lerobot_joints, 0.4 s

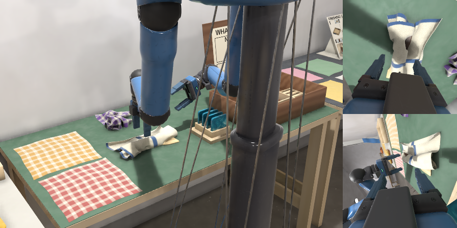R joints 38 4 82 65 -111 -14, 422 -243 959, 21 90 -37, -8 -37 -93, 80. L joints -36 13 84 0 -96 110, 432 -42 890, 0 0 -100, 96 -27 0, 80. Torso joints 797. Base. Camera -681 1035 1678, 60 -68 -42, -75 -66 -1
{"right_j1.pos": 37.7, "right_j2.pos": 3.6, "right_j3.pos": 82.5, "right_j4.pos": 64.6, "right_j5.pos": -111.2, "right_j6.pos": -13.7, "right_grip.pos": 85, "left_j1.pos": -36.2, "left_j2.pos": 12.8, "left_j3.pos": 83.5, "left_j4.pos": -0.1, "left_j5.pos": -96.3, "left_j6.pos": 110.3, "left_grip.pos": 85, "t1.pos": 797.0, "forward.pos": 0.0, "left.pos": 0.0, "turn_left.pos": 0.0}

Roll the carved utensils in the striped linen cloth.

{"right_j1.pos": 34.3, "right_j2.pos": 4.0, "right_j3.pos": 85.1, "right_j4.pos": 58.1, "right_j5.pos": -110.6, "right_j6.pos": -19.2, "right_grip.pos": 79, "left_j1.pos": -34.6, "left_j2.pos": 13.9, "left_j3.pos": 81.3, "left_j4.pos": -0.1, "left_j5.pos": -95.3, "left_j6.pos": 109.8, "left_grip.pos": 82, "t1.pos": 797.0, "forward.pos": -0.2, "left.pos": 0.0, "turn_left.pos": 0.0}
